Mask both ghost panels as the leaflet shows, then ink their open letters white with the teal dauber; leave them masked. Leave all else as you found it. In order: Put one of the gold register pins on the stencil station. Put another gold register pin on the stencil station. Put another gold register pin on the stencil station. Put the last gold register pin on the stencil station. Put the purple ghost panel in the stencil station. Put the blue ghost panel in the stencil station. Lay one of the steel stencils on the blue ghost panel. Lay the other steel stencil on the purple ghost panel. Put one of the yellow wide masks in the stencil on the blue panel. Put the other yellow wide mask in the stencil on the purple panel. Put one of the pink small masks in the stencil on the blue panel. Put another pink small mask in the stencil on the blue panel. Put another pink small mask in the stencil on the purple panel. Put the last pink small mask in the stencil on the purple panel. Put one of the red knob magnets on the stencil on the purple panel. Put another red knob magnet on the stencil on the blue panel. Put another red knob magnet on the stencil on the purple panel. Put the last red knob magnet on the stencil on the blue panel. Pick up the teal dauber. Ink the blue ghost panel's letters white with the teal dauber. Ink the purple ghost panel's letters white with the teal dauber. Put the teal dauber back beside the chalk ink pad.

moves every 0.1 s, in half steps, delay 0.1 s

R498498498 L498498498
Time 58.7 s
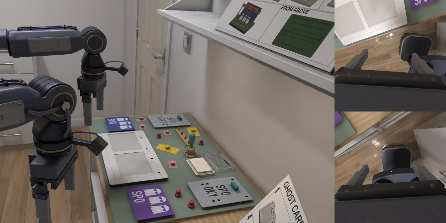C523 R453610380500600500491500400110e400549322 L451603476500600500491500400110e377548449

B501503501
B503509505
B505518511
B508527516
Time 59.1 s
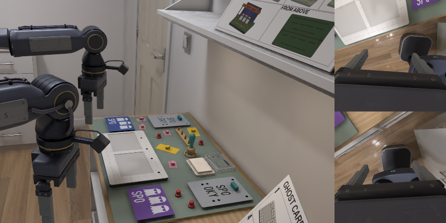C523 R454610383500600500492500400110e401549324 L451603479500600500492500400110e377548451

R498500504 B510536521
B512544526
B514549529
B516555532
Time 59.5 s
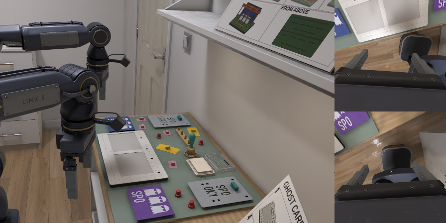C523 R459610411500600500500500400110e413549348 L448603506500600500501500400110e378548473

B516559535
B516563537
B518566538
B518566538
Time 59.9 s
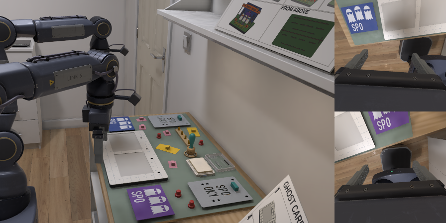C523 R463610444500600500510500401110e421549372 L443603537500600500510500401110e376548493

B517565538
B517563537
B516559535
B515553531
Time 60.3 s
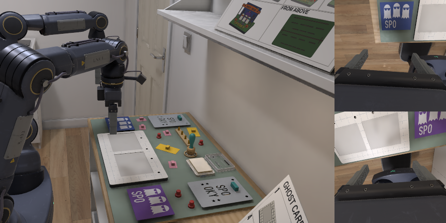C523 R464610488500600500523500403110e432549416 L432603578500600500523500403110e370548529

B513547528
B511540524
B510533519
B507524514
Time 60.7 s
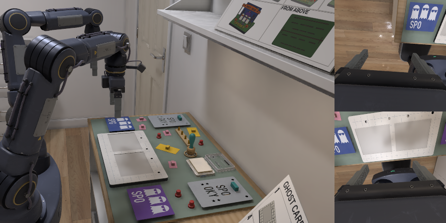C523 R461610510500600500529500404110e434549434 L423603598500600500529500404110e366548544

B504515509
hold
hold
hold
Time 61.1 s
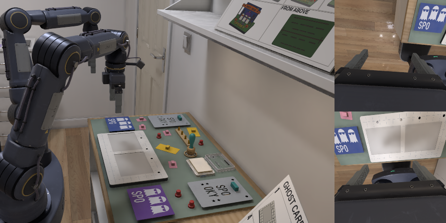C523 R460610518500600500531500405110e435549443 L420603605500600500531500405110e363548551

hold
hold
R516506504502496498460
R536516510502492496460
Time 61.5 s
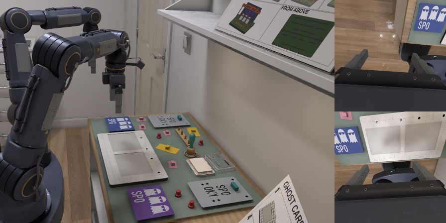C523 R461611518500600500532500405110e435549444 L421603605500600500531500405110e364548551

R562526519504488494460 L500498496
R582536527506484492500
R592540531506480492460
R596542533506480490460
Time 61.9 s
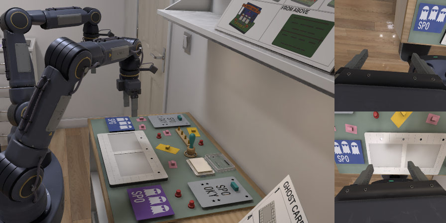C523 R476617523504600503542501409079e441552449 L421603604500600500531500405110e364548551

R600544535506480490460
R598542535506478490467
R600542535508478490500
R602544535508478490500
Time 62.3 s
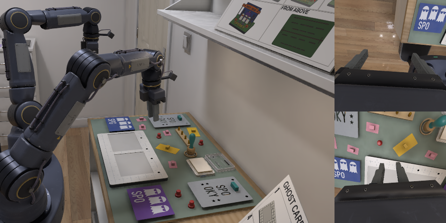C523 R501628532510599509558502418024e454564460 L421603604500600500531500405110e364548551

R598542535508480488500
R594542535508480488500
R584540531506482490500
R572540527506484492500
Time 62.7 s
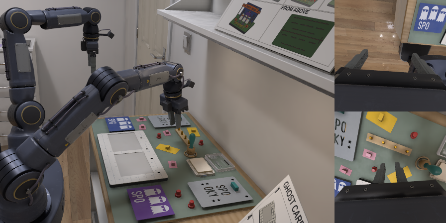C523 R522638540515598516569501428024e464579469 L421603604500600500531500405110e363548551

R546536516504488494500
R522528508502492496500
R508514502502496496500
hold
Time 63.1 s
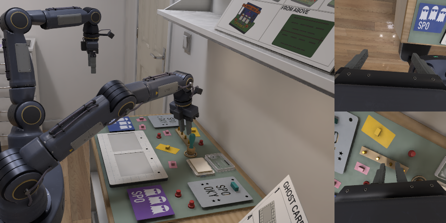C523 R528645543517597519574500433024e468586472 L421603604500600500531500405110e363548551

hold
hold
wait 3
R496496496
hold
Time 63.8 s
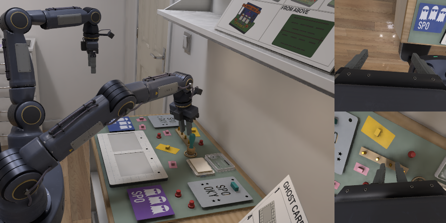C523 R528645543518597519574500433024e468585471 L421603604500600500531500405110e363548551

hold
hold
R500508498
R500518498
R500520496
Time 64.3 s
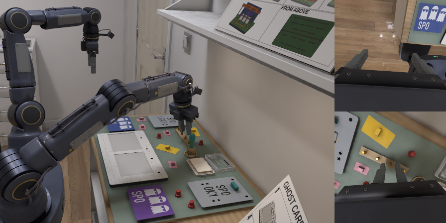C523 R528646543518597519574500433024e468586471 L421603604500600500531500405110e363548551

R498514496
R498508498
R498504498502500500500
R498502498
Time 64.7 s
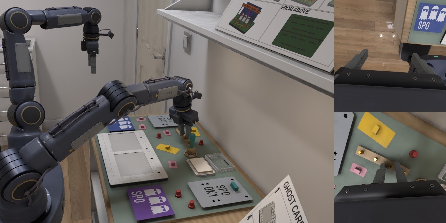C523 R528649543518597519574500433024e468586471 L421603604500600500531500405110e363548551

hold
hold
R498498498500500500483
hold
hold
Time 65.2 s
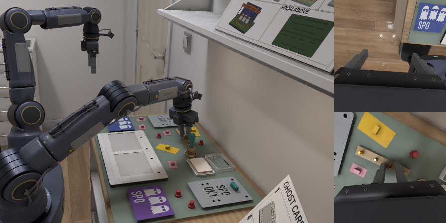C523 R528649543517597519574500433023e468586471 L421603604500600500531500405110e363548551

hold
R500498498500500500497
hold
hold
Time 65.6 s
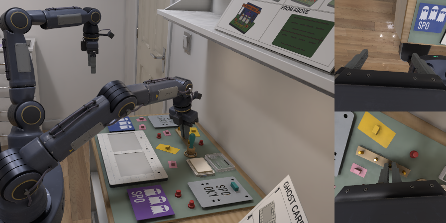C523 R528649543517597519574500433007e468586471 L421603604500600500531500405110e363548551

hold
R498484496 L518506488500500500460
R496468494 L542514478500500500460
R484460480 L572526467500500500460
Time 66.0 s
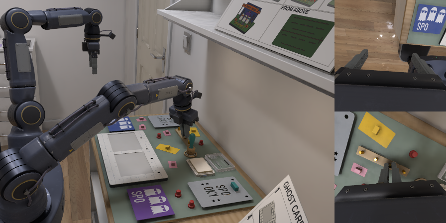C523 R528647543517597519574500433007e468586471 L424604603500600500531500405110e364548551

R470460460 L594534459
R459472438 L606538451500500500460
R449488426 L608538449500500498460
R443496422 L608540451502502498460
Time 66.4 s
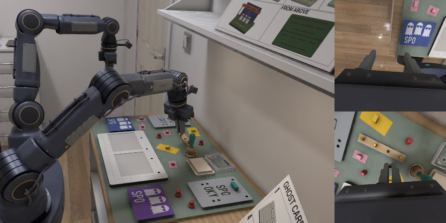C523 R521641533518596519574500433007e465574462 L444612594499600499531500405063e373549558

R443498420 L608540451502502498468
R445500422 L608540451500500498500
R443498422 L610540453
R443498424 L608540453
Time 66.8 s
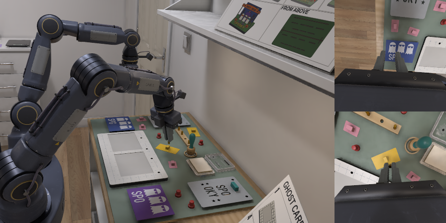C523 R509641516518596520574500433007e457561445 L469621584500600500531500405024e391554563

R447500426 L606540451
R453502436 L606540453
R460506448 L608540453
R476514466 L608540455
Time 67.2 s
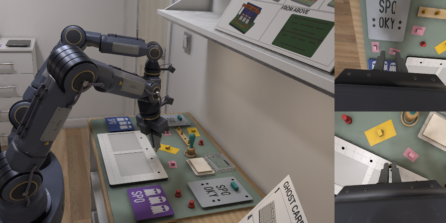C523 R498641501518596520574500433007e448553432 L493630574500600500531500405024e413562564

R488518482 L606540455
R494512494 L600542459
L584540465
L558536474
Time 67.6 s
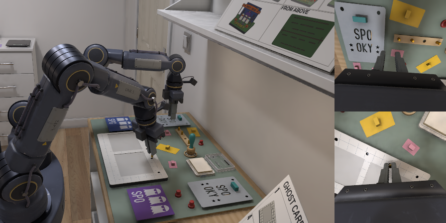C523 R496644498517597520574500433007e446552429 L518641563499600500531500405024e440582555

L528530488
L510518496
hold
hold
